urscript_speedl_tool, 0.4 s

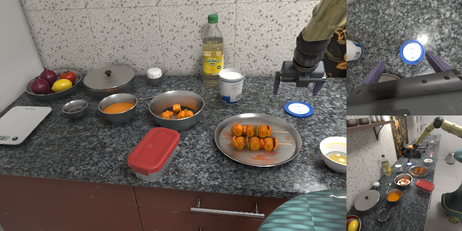R 359 495 825, 8 91 41, 98 0 -19, 110. Camera 583, -4 56 83, 100 8 0

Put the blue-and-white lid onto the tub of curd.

speedl(in_tool([-0.013, 0.047, 0.109, 0.01, 0.04, -0.02]), a=5)
rq_move(0)
